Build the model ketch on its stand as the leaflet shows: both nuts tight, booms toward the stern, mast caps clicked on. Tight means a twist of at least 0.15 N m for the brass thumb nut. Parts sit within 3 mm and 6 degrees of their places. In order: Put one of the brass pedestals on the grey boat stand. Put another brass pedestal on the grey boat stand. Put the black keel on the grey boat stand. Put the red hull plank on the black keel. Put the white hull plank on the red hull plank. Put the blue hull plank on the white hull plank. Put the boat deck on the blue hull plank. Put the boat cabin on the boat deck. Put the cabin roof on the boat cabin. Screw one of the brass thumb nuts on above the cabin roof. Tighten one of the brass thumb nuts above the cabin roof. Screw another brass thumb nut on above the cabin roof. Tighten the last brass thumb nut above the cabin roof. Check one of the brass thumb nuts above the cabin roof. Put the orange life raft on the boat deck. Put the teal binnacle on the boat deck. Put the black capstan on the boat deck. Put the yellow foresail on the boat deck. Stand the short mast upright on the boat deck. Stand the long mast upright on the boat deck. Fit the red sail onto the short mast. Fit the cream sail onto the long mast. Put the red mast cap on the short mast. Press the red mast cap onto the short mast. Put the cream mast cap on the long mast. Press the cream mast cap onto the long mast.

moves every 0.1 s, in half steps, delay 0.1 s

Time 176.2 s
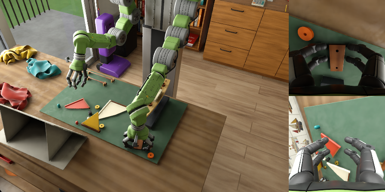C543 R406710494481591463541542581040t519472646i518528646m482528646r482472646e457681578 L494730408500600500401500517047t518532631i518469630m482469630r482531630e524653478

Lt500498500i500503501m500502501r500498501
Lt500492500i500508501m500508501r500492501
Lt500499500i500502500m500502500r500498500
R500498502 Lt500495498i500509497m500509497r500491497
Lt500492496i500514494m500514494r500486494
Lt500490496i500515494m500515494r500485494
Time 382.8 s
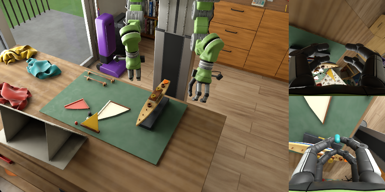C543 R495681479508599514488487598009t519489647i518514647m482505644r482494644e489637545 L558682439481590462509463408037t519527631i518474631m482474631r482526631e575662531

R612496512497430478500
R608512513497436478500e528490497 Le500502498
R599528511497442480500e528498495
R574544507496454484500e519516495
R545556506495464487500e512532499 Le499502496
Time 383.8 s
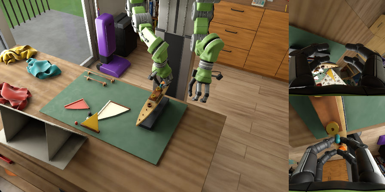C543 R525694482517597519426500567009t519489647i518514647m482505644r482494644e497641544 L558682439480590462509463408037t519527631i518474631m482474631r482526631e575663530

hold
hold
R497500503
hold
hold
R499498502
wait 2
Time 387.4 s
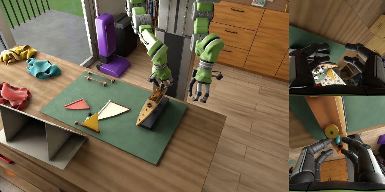C543 R525697482517596521426499567024t518480646i518520647m482519646r482481646e497641544 L558682439480590462509463408037t519527631i518474631m482474631r482526631e575663530

R478440487499502502500
R461442483498504507500i500501500m500502500
R431458478495508512500
R403478474494510516500
R391496473495512520500
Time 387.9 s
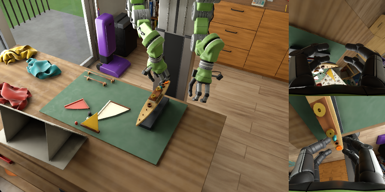C543 R513684476513598517429497571029t518477646i518523646m482523646r482477646e493633541 L558682439480590462509463408037t519527631i518474631m482474631r482526631e575663530

R387508474491514523500
R385516475489516523500
R385522477487518524500
R385526477486518526500 L501498504
R388530478484518527500
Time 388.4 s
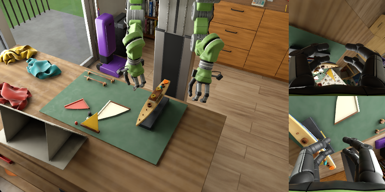C543 R481688468495600508442490581029t518477646i518523646m482523646r482477646e486636540 L558682439480590462509463408037t519527631i518474631m482474631r482526631e575663530

R390532478483518525500
R390536478483518523500
R390538478481516523500
R390540478481516523500
R394542479482514521500
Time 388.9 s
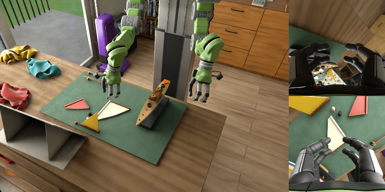C543 R450697461474597497458492590029t518477646i518523646m482523646r482477646e480645539 L558682439480590462509463408037t519527631i518474631m482474631r482526631e575663530

R400546479483512516500
R414548484485510514500
R433544487486508512500e483512496
R457538492490506509500e489508497
R479528497e496512499 Le500500498
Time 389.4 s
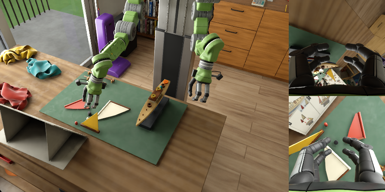C543 R427709456462592489468498595029t518477646i518523646m482523646r482477646e474649537 L558682439480590462509463408037t519527631i518474631m482474631r482526631e575662531

R494516499497500503500
R500502500
hold
hold
hold
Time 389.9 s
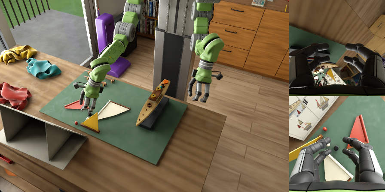C543 R425712456460591488469499595029t518477646i518523646m482523646r482477646e474650537 L558682439480590462509463408037t519527631i518474631m482474631r482526631e575662531

R500500502
hold
R502500501
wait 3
R498506500
R498514499
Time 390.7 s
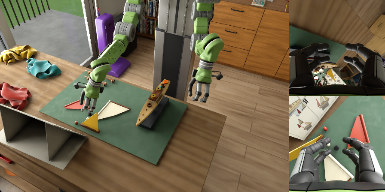C543 R425712456460591488469499595029t518477646i518523646m482523646r482477646e474651537 L558682439480590462509463408037t519527631i518474631m482474631r482526631e576662530

R498522499498500500500
R500526498
R500526502
R500520502
R500516502
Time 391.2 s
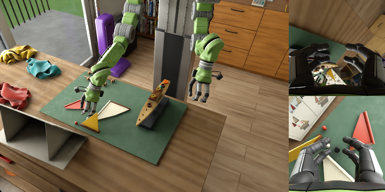C543 R425719455460591487469500595029t518477646i518523646m482523646r482477646e473652536 L558682439480590462509463408037t519527631i518474631m482474631r482526631e576662531

R500516502
R500512502
R500508502
hold
hold
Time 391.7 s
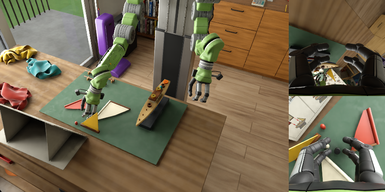C543 R425723455460591487469500595029t518477646i518523646m482523646r482477646e473653536 L558682439480590462509463408037t519527631i518474631m482474631r482526631e576662531

hold
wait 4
Rt500504500i500496500m500496500r500504500
hold
Rt500504500i500496500m500496500r500504500
Rt500504500i500496500m500496500r500504500
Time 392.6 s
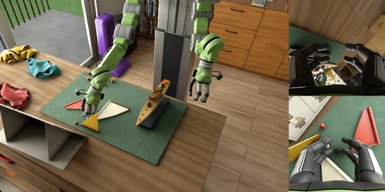C543 R425723455460591487469500595021t518482646i518519646m482519646r482481646e473653536 L558682439480590462509463408037t519527631i518474631m482474631r482526631e576662531

Rt500504500i500496500m500496500r500504500
Rt500504500i500496500m500496500r500504500
Rt500504500i500496500m500496500r500504500
Rt500504500i500496500m500496500r500504500
Rt500504500i500496500m500501500r500499500
R500498502t500504500i500495500m500501500r500499500
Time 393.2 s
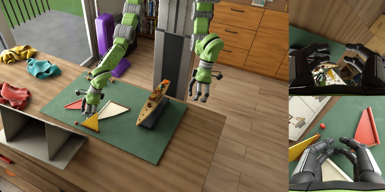C543 R425723455460591487469500595008t518488646i518513646m482515647r482485647e473653536 L558682439480590462509463408037t519527631i518474631m482474631r482526631e576662531

Rt500504500i500495500
Rt500504500i500495500
Rt500504500i500495500
Rt500502499i500496498m500495498r500505498
Rt500511495i500483492m500481493r500518493
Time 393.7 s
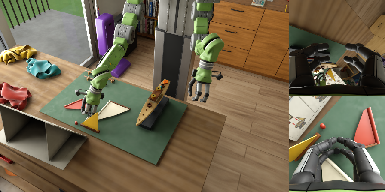C543 R425723455460591487469500595000t518494647i518507647m482516647r482484647e473653536 L558682439480590462509463408037t519527631i518474631m482474631r482526631e576662530

Rt500502500i500497500m500499500r500501500
Rt500502499i500496498m500497499r500503499
Ri500495498
Rt500503498
Ri500496498
Rt500503499
R500488502
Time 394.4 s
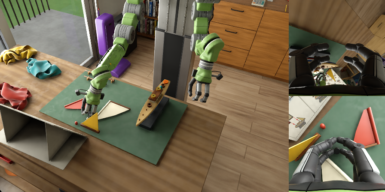C543 R425723455460591487469500595000t518494646i518506646m482514646r482485646e473653536 L558682439480590462509463408037t519527631i518474631m482474631r482526631e576662530

R500468502
R518450500500498500500t500502499
R548442493500496500500
R573440488500494500500
R593440484500492500500
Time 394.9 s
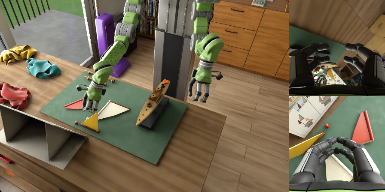C543 R432712454460591486467500594000t518493646i518506646m482514646r482485646e477651538 L558682439481590462509463408037t519527631i518474631m482474631r482526631e576662531

R604444481502490500500
R608446478502488500500
R608448478502488500500
R610448479500488500500
R610452479500488498500
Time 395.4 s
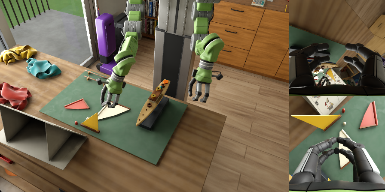C543 R460697448461591482457500590000t518493646i518506646m482514646r482485646e488646536 L558682439481590462509463408037t519527631i518474631m482474631r482526631e575662530

R611456481501488498500
R611462481502490500500
R610470479500490500500
R601488482500492498500
R577510487500494498500
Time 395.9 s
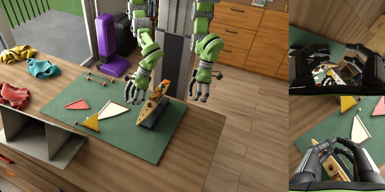C543 R490687441463591479448499586000t518493646i518506646m482514646r482485646e499640530 L558682439481590462509463408037t519527631i518474631m482474631r482526631e575662530

R550524492
R522530499498496499500
R505522503
R499510502
R499500502500500500500
